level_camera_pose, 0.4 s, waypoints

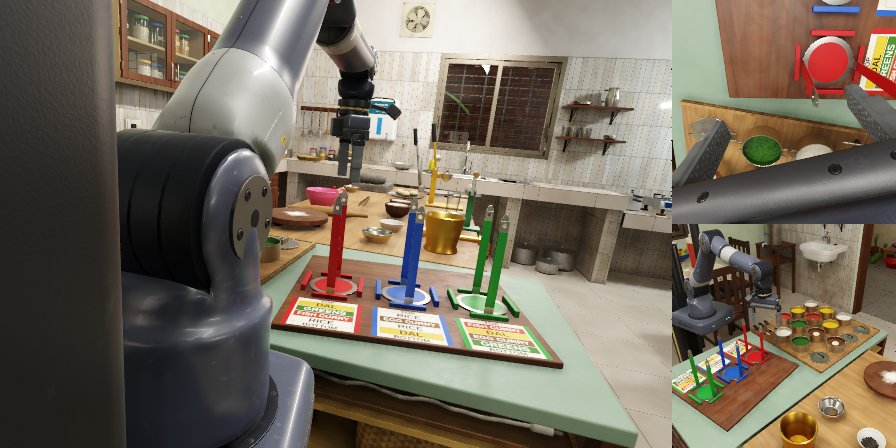R 33 74 856, 0 100 0, 19 1 -98, 110. Base. Camera 316, 2 22 98, 100 -9 0
R508519464500600500519501402110 B500500500

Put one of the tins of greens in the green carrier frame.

R488527471499600501535501406110
